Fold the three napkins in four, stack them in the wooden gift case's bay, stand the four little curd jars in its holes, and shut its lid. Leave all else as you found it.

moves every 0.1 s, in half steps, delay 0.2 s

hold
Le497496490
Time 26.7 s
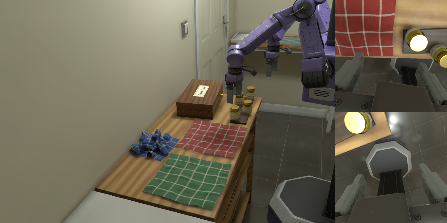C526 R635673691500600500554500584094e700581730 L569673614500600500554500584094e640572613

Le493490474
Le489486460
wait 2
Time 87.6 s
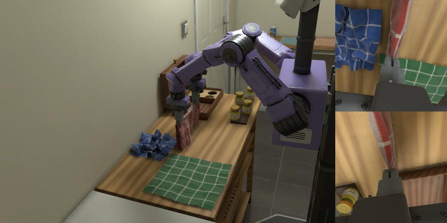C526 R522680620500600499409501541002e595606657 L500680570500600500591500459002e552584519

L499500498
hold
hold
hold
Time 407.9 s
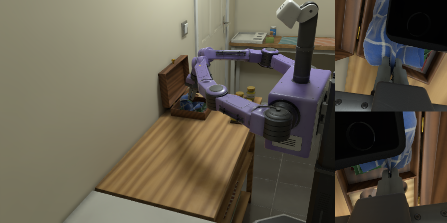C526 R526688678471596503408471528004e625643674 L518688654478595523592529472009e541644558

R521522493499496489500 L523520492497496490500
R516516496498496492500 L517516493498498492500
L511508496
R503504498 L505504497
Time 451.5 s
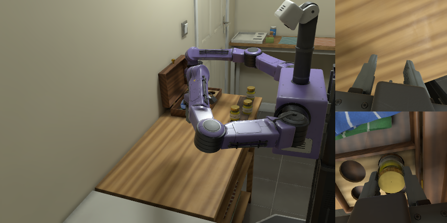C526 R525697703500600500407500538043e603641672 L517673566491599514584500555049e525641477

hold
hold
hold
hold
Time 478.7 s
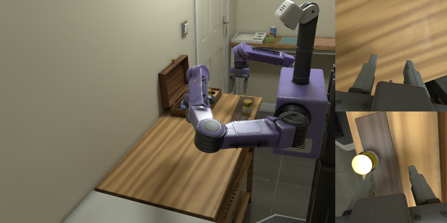C526 R584685654489596476408499538060e672657671 L517673566491599514584500555049e525641477

R538506461492500502500
R523504476
hold
hold
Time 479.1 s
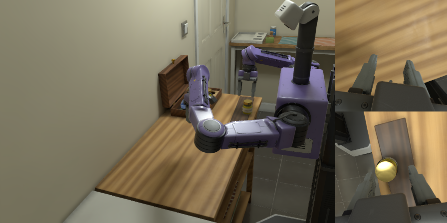C526 R592686646488595471408500538060e679661666 L517673566491599514584500555049e525641477

hold
hold
R502508499
R501516497
R503528496
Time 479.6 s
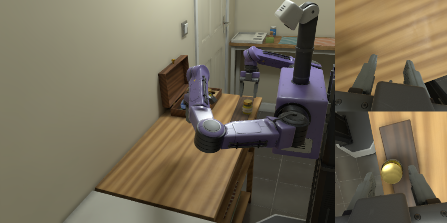C526 R593686645488595470408500538060e679661665 L517673566491599514584500555049e525641477

R501534497
R501538497
R501538497500498500500
R501534497
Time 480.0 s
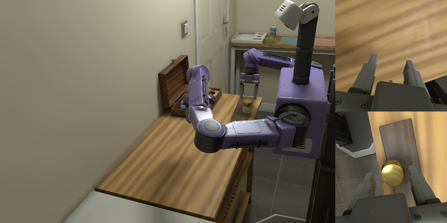C526 R593690645488595470408500538060e680662664 L517673566491599514584500555049e525641477

R500530500
R500520500
hold
hold
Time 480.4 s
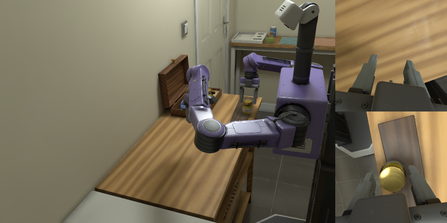C526 R593696644488595470407500538060e681664663 L517673566491599514584500555049e525641477

hold
hold
R500500500500500500474
hold
hold
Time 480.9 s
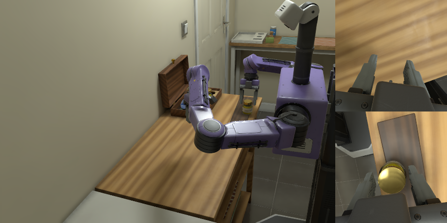C526 R593697644488595470407500537060e681664663 L517673566491599514584500555049e525641477

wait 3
R500490500
R500478500
R500458500500502500500
R498446505
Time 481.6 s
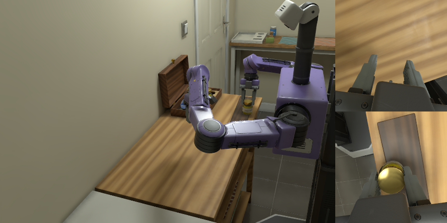C526 R593697644488595470407500537043e681664663 L517673566491599514584500555049e525641477

R494444522
R486450540
R480464559
R475478571
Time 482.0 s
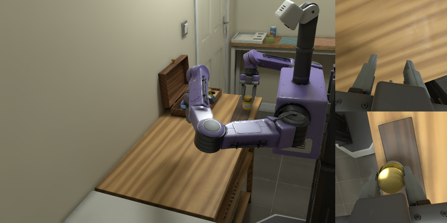C526 R592689646488595470408500538043e679661666 L517673566491599514584500555049e525641477

R474488576
R473490579
R474492581
R474492581501500502500
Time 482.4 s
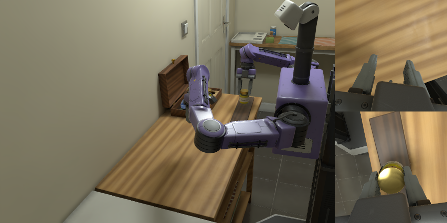C526 R589685657488594469408501538043e675658669 L517673566491599514584500555049e525641477

R474494581
R473494579
R473492579
R473492579
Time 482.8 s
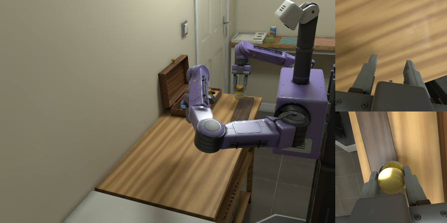C526 R585684670488594469408500538043e670655672 L517673566491599514584500555049e525641477

R474492581
R472492582
R468492579
R465494577
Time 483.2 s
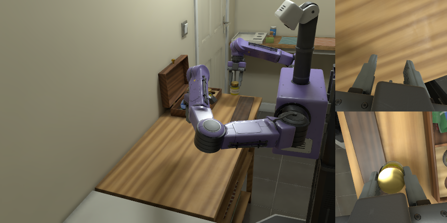C526 R580683682488594469408500538043e664652675 L517673566491599514584500555049e525641477

R455496568
R446498560
R435500552
R430502548
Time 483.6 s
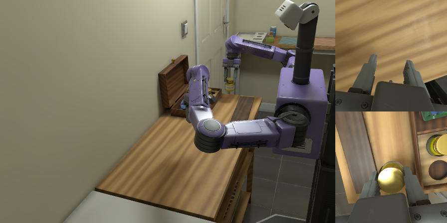C526 R575683694488594469407500538043e655647678 L517673566491599514584500555049e525641477

R427504545
R427504545
R426504543
R429506541
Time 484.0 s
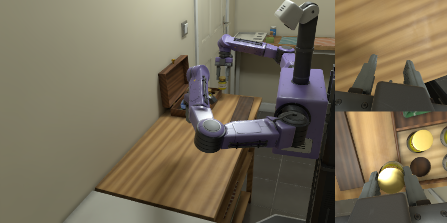C526 R566683701488594469407501538043e646643680 L517673566491599514584500555049e525641477

R441518533
R456532524
R474540515
R486538508
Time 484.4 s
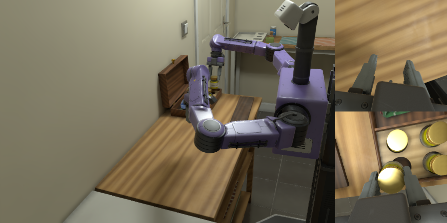C526 R555684708488594469407500538043e632638680 L517673566491599514584500555049e525641477

R495526503
hold
hold
hold
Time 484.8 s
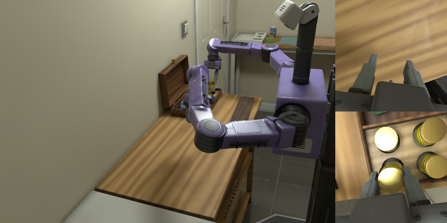C526 R551691710488594470408500538043e628639680 L517673566491599514584500555049e525641477

R502498499
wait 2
R502502499
R502506499
R502510499
